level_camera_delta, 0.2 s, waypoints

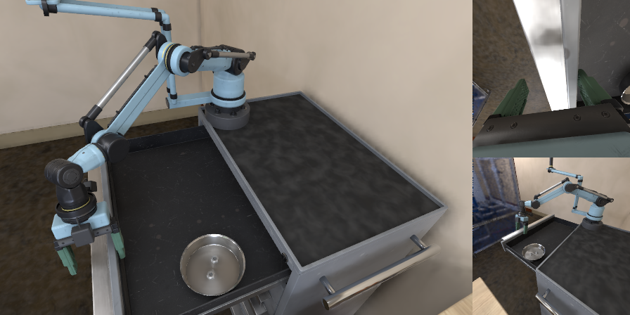R -267 565 306, 11 97 -23, 91 -1 41, 86. Camera 630, 4 65 76, 100 -6 0

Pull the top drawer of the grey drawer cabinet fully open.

R482500492499500500499
